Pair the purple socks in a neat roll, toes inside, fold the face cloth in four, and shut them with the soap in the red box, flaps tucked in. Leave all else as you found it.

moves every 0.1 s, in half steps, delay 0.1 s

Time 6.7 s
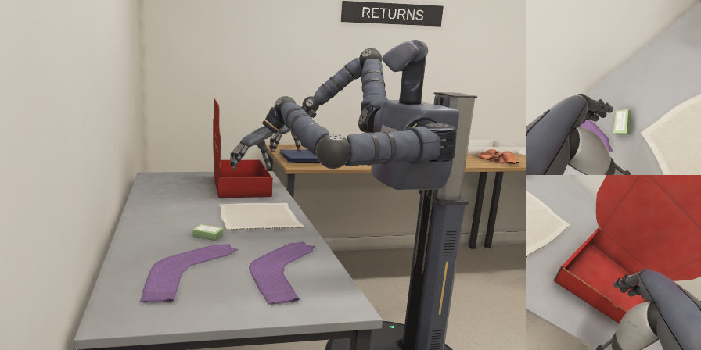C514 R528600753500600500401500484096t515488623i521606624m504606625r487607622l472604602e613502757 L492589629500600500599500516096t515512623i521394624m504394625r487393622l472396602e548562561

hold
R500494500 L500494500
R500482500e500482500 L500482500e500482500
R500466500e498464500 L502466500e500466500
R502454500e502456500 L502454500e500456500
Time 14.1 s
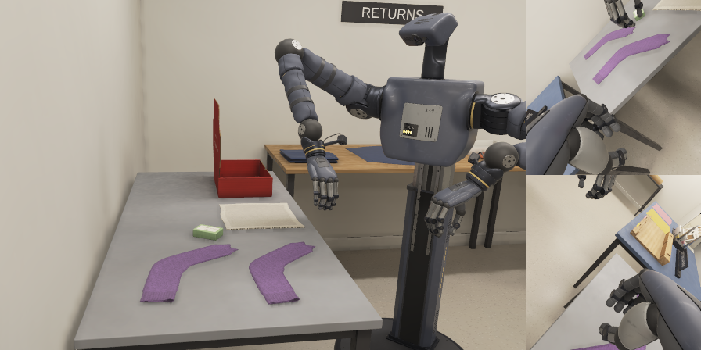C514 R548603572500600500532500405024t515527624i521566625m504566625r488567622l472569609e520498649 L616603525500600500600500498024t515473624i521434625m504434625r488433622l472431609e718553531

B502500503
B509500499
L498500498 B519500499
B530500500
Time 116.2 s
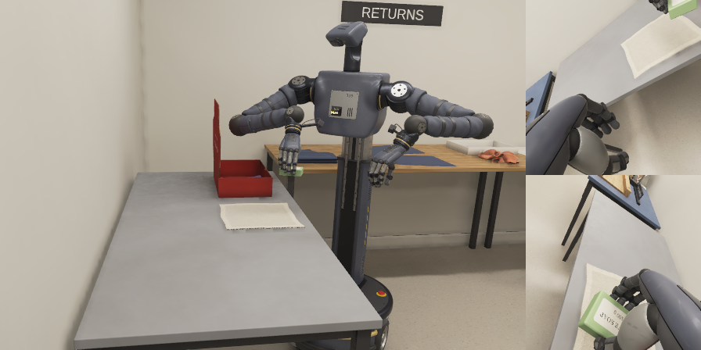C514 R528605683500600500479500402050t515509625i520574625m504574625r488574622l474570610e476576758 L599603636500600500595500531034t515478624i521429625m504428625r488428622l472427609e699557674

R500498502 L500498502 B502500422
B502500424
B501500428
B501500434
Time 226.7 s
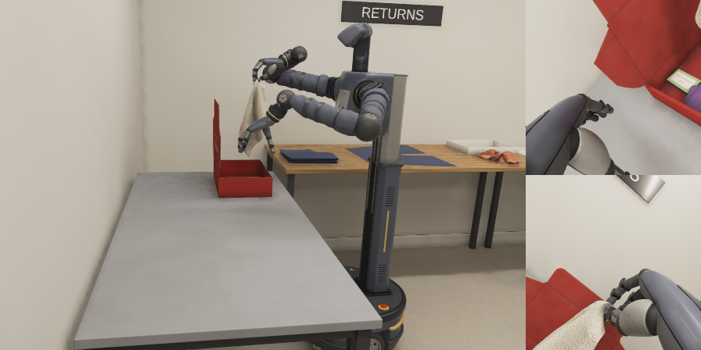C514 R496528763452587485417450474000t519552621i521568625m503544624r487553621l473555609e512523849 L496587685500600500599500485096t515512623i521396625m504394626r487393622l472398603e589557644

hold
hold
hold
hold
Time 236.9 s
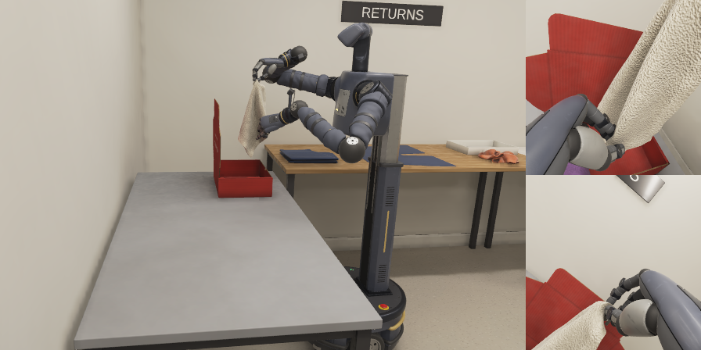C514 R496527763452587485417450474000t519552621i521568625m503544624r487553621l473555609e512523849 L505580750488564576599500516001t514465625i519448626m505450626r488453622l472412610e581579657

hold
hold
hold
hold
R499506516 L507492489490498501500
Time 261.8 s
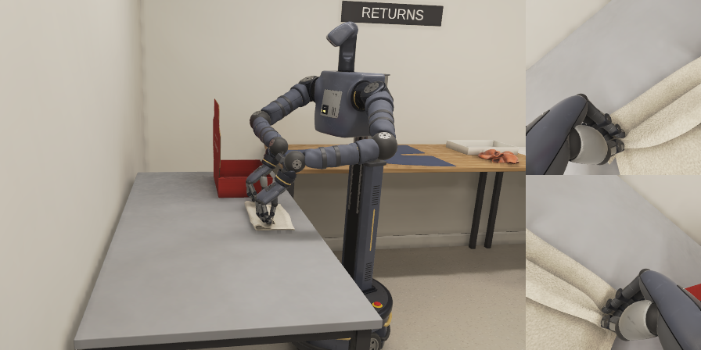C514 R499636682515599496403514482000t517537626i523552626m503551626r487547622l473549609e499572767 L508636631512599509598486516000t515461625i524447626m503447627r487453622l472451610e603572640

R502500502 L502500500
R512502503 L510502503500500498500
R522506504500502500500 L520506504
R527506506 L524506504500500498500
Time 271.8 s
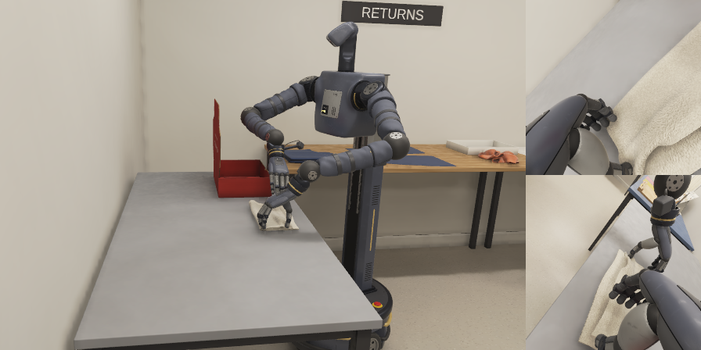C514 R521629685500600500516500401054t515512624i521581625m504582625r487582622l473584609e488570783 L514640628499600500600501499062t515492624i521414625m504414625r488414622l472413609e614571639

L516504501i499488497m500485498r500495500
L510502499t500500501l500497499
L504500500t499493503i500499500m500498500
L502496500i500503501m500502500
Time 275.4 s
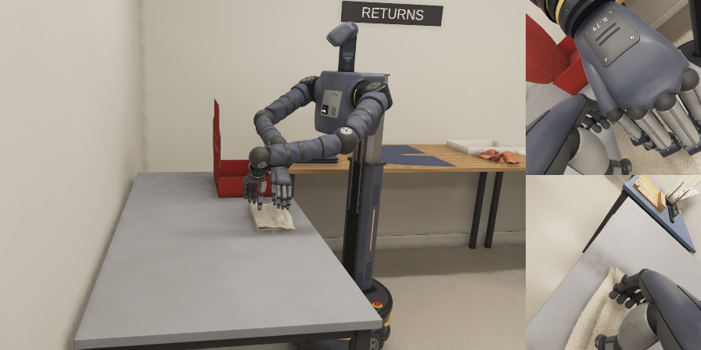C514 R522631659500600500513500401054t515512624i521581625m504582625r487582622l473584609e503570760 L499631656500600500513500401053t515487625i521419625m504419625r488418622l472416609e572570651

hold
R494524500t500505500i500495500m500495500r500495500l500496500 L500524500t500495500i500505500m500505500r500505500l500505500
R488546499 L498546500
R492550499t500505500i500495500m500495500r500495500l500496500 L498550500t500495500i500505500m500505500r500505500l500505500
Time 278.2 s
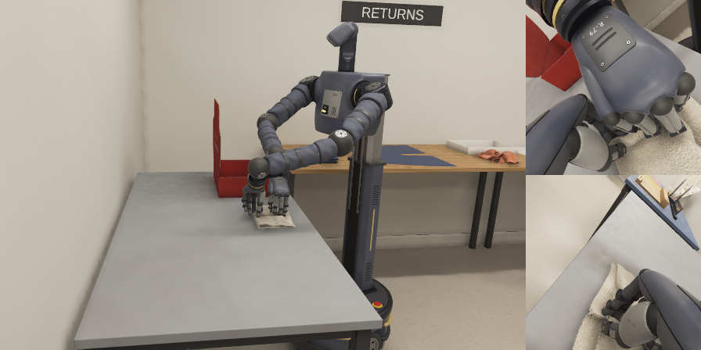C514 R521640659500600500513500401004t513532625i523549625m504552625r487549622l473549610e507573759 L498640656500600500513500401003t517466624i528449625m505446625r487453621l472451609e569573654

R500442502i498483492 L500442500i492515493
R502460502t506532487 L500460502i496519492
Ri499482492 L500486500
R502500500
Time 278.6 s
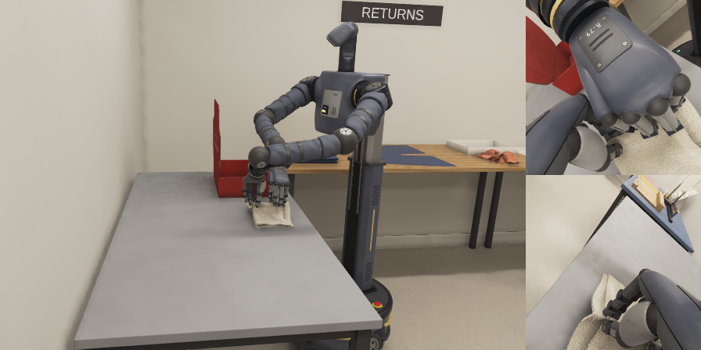C514 R521630659500600500513500401003t513532625i521550625m505551626r487549623l473549610e503569760 L499630656500600500513500401003t512464624i518446626m504446625r487453621l472451609e572571651

Lt504471488m500509496
Rt505533487m500490495
L500498502
Lt503471487
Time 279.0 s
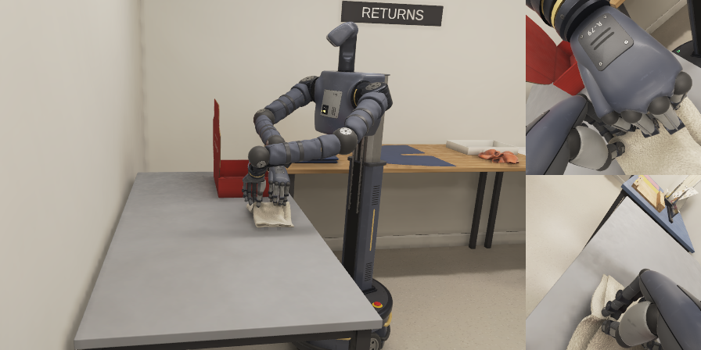C514 R521630658500600500513500401003t513532625i522549625m505551626r487549623l473549610e503569760 L498630655500600500513500401002t515464624i525447626m504445625r487453621l472451609e572570651

Rt505533486 Lm500510496
R502496500m500489495 L500496500
R504462502 L502462500e507480485
R506422502 L506422502t503470487i494519492
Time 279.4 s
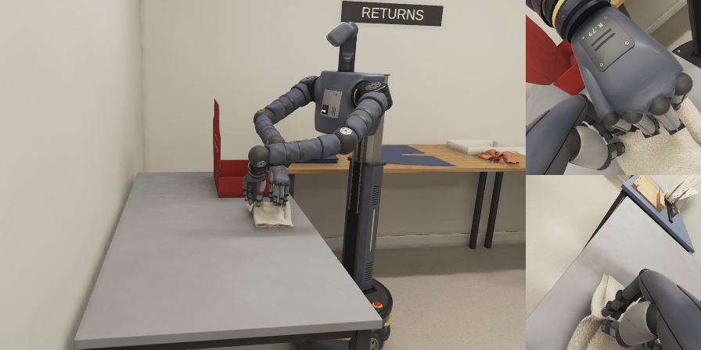C514 R521630659500600500513500401003t513532625i522549625m505551626r487549623l473549610e503569760 L498630656500600500513500401002t515464624i525447626m504446626r487453621l472451609e572570651

R508402501e478448498 L508402503
R510400503t506534486e480446498 L508400503
R508402503e484448497 L508400501t503469486m501510495
R508402501e486436495 L508402501
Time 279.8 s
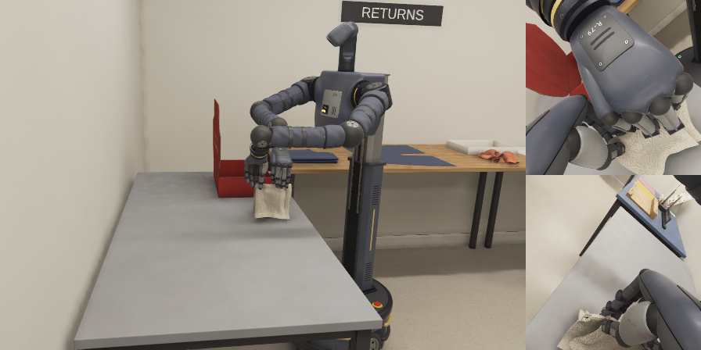C514 R523611659500600500513500401003t513532625i522549625m505551626r487550623l473549610e498559760 L500611656500600500512500401002t515464625i525448626m503446626r487453621l472451609e575563646

R508402501e488426495 L506402502
R508408501e492434499 L508406501
R506440502 L506438502
L502478502
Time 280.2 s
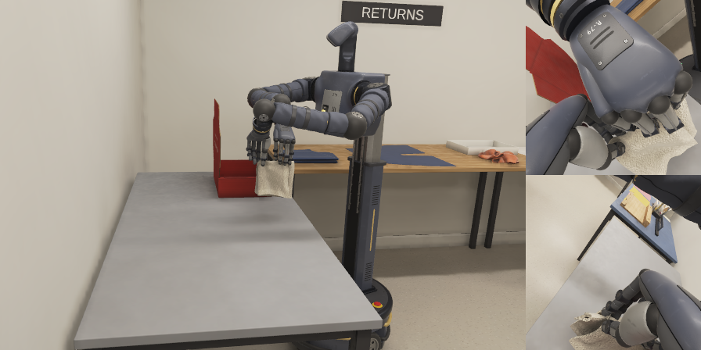C514 R524589659500600500513500401003t513532625i522549625m505551626r487550623l473549610e496545759 L502590656500600500513500401002t515464625i525448626m503446626r487453621l472451609e577555642

L498498500
hold
R500500500
hold
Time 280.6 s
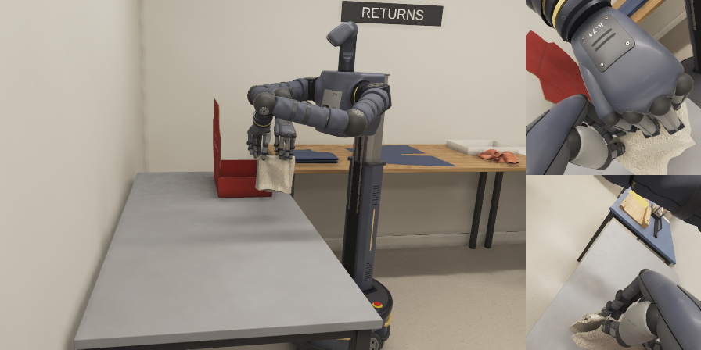C514 R524587659500600500513500401003t513532625i522549625m505551626r487550623l473549610e496543759 L502587656500600500513500401002t515464625i525448626m503446626r487453621l472451609e577553642

R502498502
hold
hold
hold
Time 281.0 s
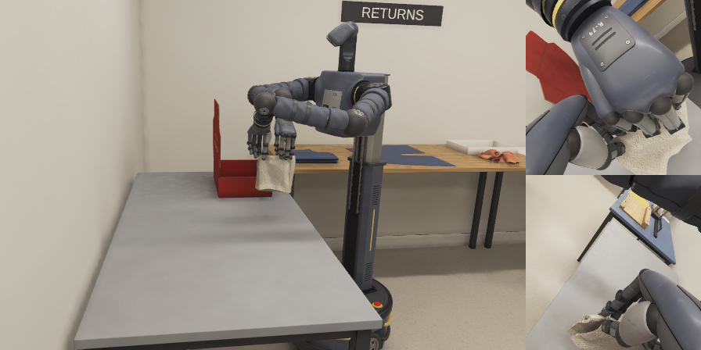C514 R525587659500600500513500401003t513532625i522549625m505551626r487550623l473549610e496543759 L502587656500600500513500401002t515464625i525448626m503446626r487453621l472451609e577553642

hold
hold
hold
hold
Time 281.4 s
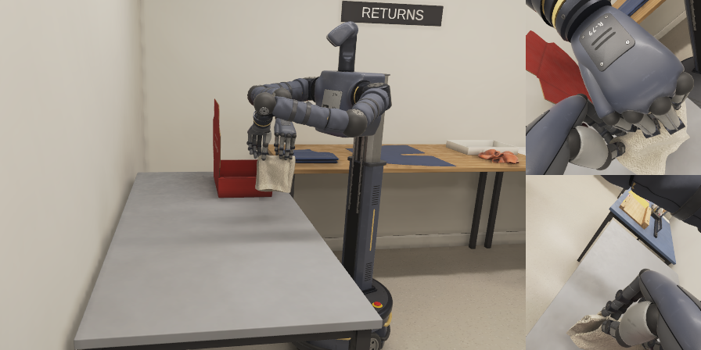C514 R525587659500600500513500401003t513532625i522549625m505551626r487550623l473549610e496543759 L502587656500600500513500401002t515464625i525448626m503446626r487453621l472451609e577553642

hold
hold
hold
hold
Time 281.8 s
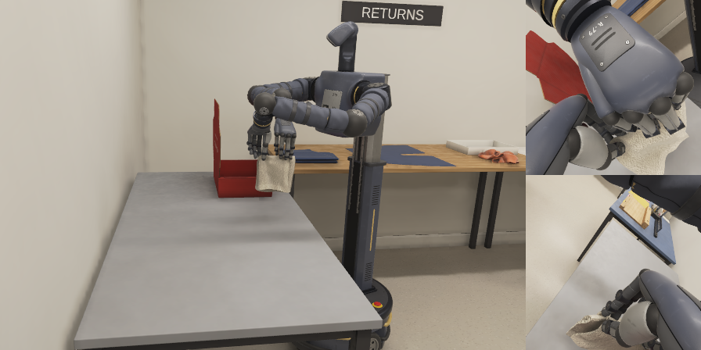C514 R524587659500600500513500401003t513532625i522549625m505551626r487550623l473549610e496543759 L502587656500600500513500401002t515464625i525448626m503446626r487453621l472451609e577553642

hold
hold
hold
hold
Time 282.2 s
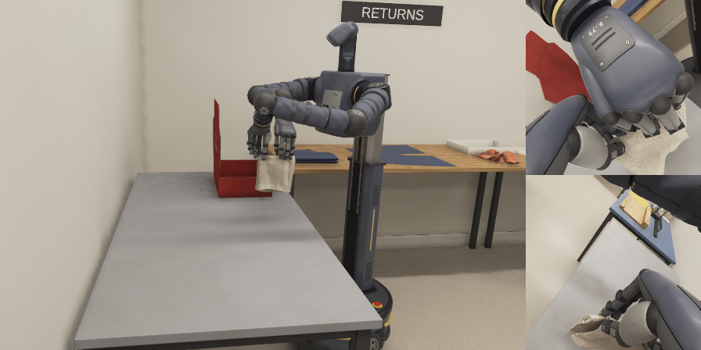C514 R524587659500600500513500401003t513532625i522549625m505551626r487550623l473549610e496543759 L502587656500600500513500401002t515464625i525448626m503446626r487453621l472451609e577553642

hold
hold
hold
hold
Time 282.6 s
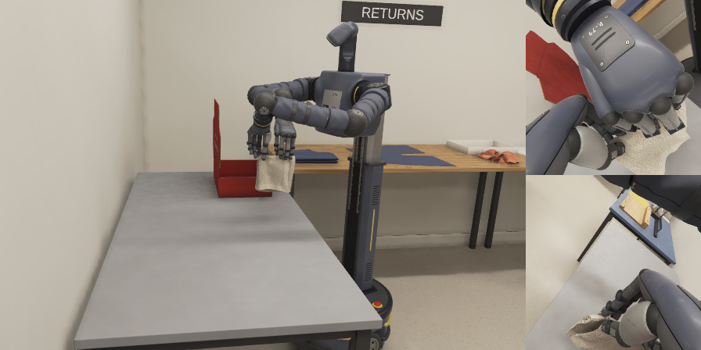C514 R524587659500600500513500401003t513532625i522549625m505551626r487550623l473549610e496543759 L502587656500600500513500401002t515464625i525448626m503446626r487453621l472451609e577553642

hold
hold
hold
B499500498
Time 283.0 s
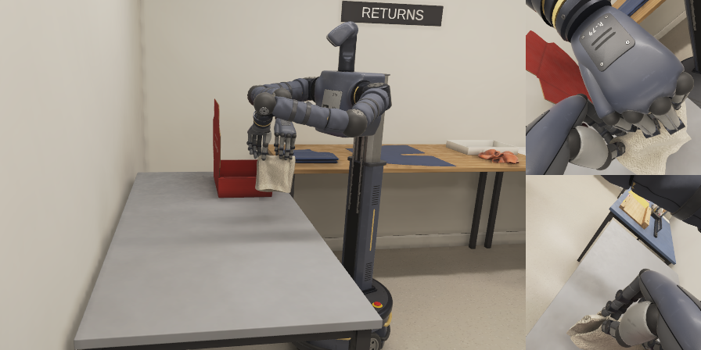C514 R524587659500600500513500401003t513532625i522549625m505551626r487550623l473549610e496543759 L502587656500600500513500401002t515464625i525448626m503446626r487453621l472451609e577553642

B495500487
R502498502 B488500470
R500496506 L500496506 B481501453
L501494510 B476501441
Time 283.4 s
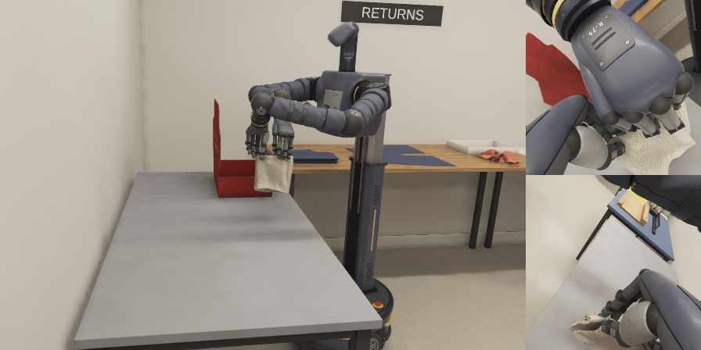C514 R522587663500600501509501400002t513532625i522549625m505551626r487550623l473549610e498543764 L499587660500600501509501400002t516464625i525448626m503447626r487453621l472451609e574554644

R501496508t506534486 L499496510 B474502436
R500498504 B474502436
Rr501497499 Lt503468486i494519491 B477501443
B482501457
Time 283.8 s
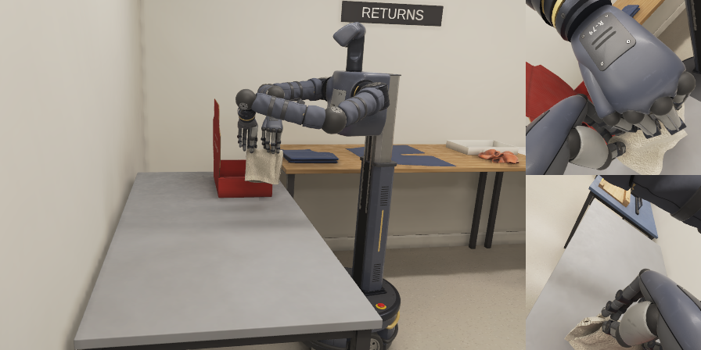C514 R513586685500600500490500400002t512532625i522548625m505551627r487550623l473549610e508543789 L490587688500600500490500401002t516464625i525448626m503447626r487453621l472451609e560554657

R502502496 L502500496 B489501472
L500500496i497522491
R500502494 L498502494
R500502494
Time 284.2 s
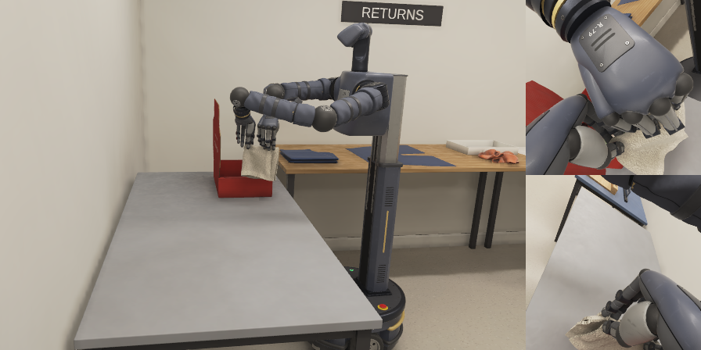C514 R510586696500600500481500402002t512532625i522548625m505551627r487550623l473549610e514543800 L488586701500600500480500402002t514463625i521445627m503447626r487453621l472451609e554553663

hold
hold
Rr501494497
hold
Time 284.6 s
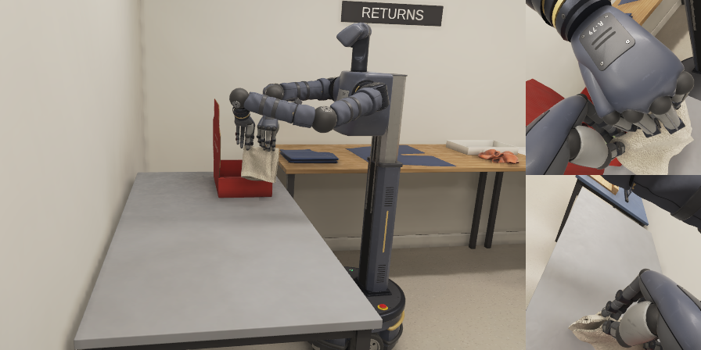C514 R510587695500600500481500402002t512532625i522548625m505551627r487550623l473549610e514543799 L488587699500600500481500402002t515464625i523447627m503447626r487453621l472451609e554554663

Rr501494497
hold
hold
B500500500
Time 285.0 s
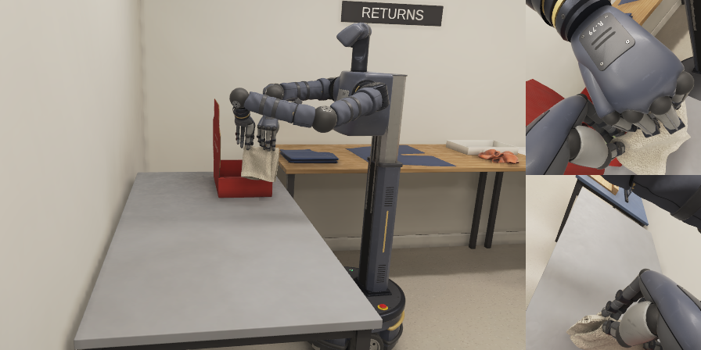C514 R510587695500600500481500402002t512532625i522548625m505551627r487549623l473549610e514543799 L488587699500600500481500402002t515464625i523447627m503447626r487453621l472451609e555554663

hold
hold
R500500500 L500500500
hold
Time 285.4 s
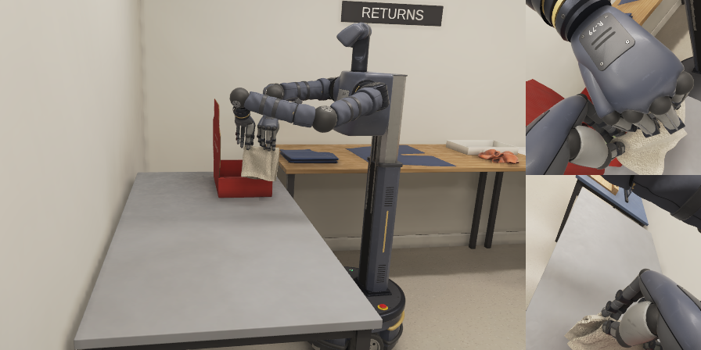C514 R510587695500600500481500402002t512532625i522548625m505551627r487549623l473549610e514543799 L488587700500600500481500402002t515464625i523447627m503447626r487453621l472451609e555554663

hold
hold
hold
hold
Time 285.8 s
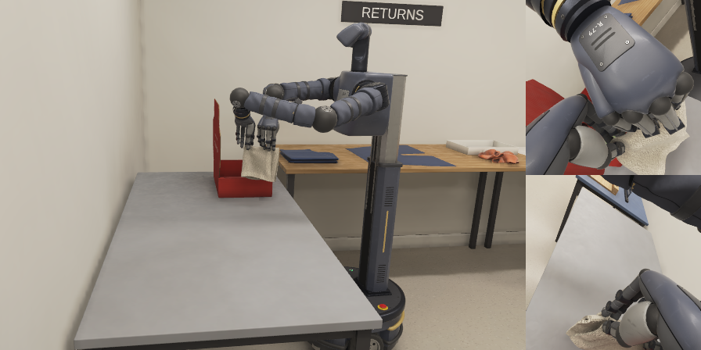C514 R510587695500600500481500402002t512532625i522548625m505551627r487549622l473549610e514543799 L488587700500600500481500402002t515464625i523447627m503447626r487453621l472451609e555554663

hold
hold
hold
hold
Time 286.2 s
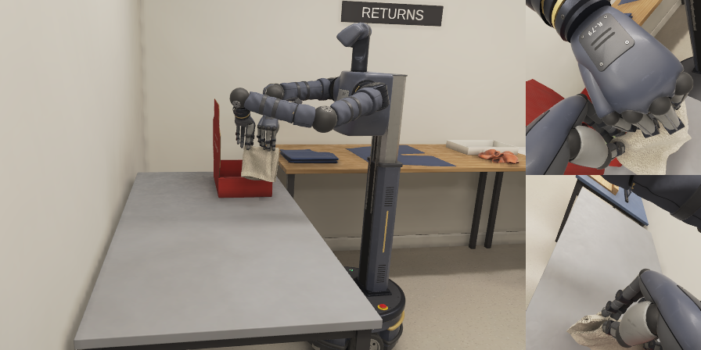C514 R510587695500600500481500402002t512532625i522548625m505551627r487549622l473549610e514543799 L488587699500600500481500402002t515464625i523447627m503447626r487453621l472451609e555554663

hold
hold
hold
R489502543500492500500e483496541 L489502537500492500500
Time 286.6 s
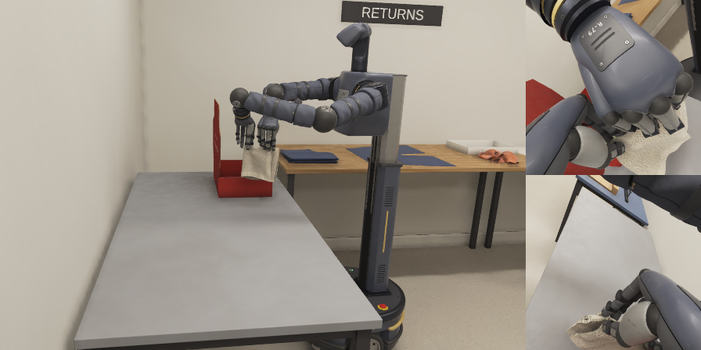C514 R510587695500600500481500402002t512532625i522548625m505551627r487549622l473549610e514543799 L488587699500600500481500402002t515464625i523447627m503447626r487453621l472451609e555554663

R479506588500484500500e471502585 L476506574500484500500
R475506606500482500500e472506603 L471506593500482500500
R475506606500482500500 L472506595500482500500
R476506602500480498500 L475506586500480500500
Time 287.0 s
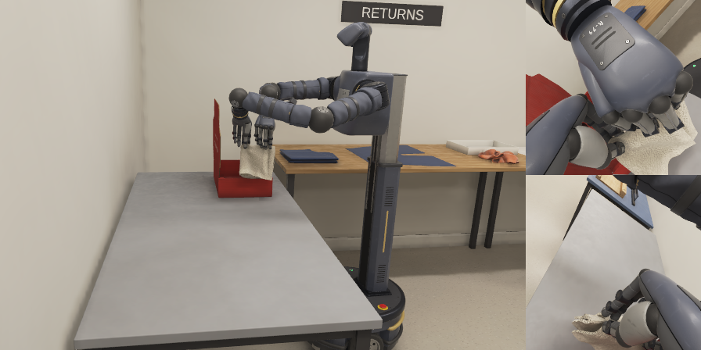C514 R507587707500600500489500401002t512532625i522548625m505551627r487549622l473549610e510543814 L485588709500600500489500401002t515464625i523447627m503447626r487453621l472451609e551555667

R476504598500480498500 L476504580500480502500
R476508598502482500500 L475506582500482502500
R476510600502482500500e507510586 L473508586500482500500e473500540
R476518596500482498500e511512579 L475518582500482500500e477502538
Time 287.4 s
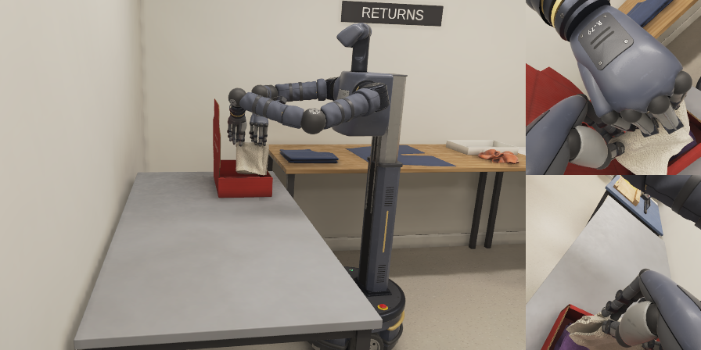C514 R501589732500600500505500400002t513532625i522548625m505551627r487549622l473549610e508548835 L479589731500600500505500400002t514464625i523447626m503447626r487453621l472451609e545557675

R477530584500486498500 L478530572500486502500t504469486
R485548561502492500500 L484548553500492502500
R489560541 L487560537
R491568533 L488566531
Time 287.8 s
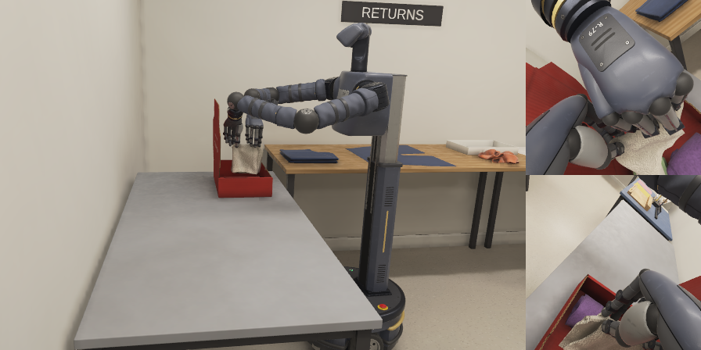C514 R496596751500600500516500401002t513532625i522548625m505551627r487548622l473549610e511552850 L474596748500600500515500401002t514464625i523447626m503447626r487453621l472451609e541559684

R491568535 L491566533
R491564543 L491564541
R492560547 L490560545
R494558549e519520535 L492556547
